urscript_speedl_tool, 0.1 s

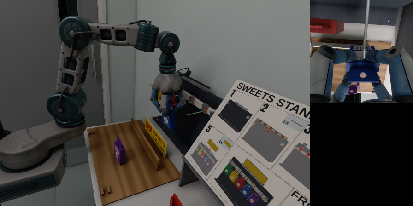R 75 324 627, 11 99 4, -28 7 -96, 36, tips 0 -27 156, 27 0 156, 0 28 156, -27 0 157. Base. Camera 1400, 3 43 90, 100 -7 0

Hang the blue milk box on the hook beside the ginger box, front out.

speedl(in_tool([0.002, -0.005, 0.000, 0.00, 0.01, 0.05]), a=5)
rq_move(221)
set_thumb([0.000, 0.000, 0.000])
set_index([0.000, 0.000, 0.000])
set_middle([0.000, 0.000, 0.000])
set_ring([0.000, 0.000, 0.000])
set_base([0.000, 0.000, 0.00])
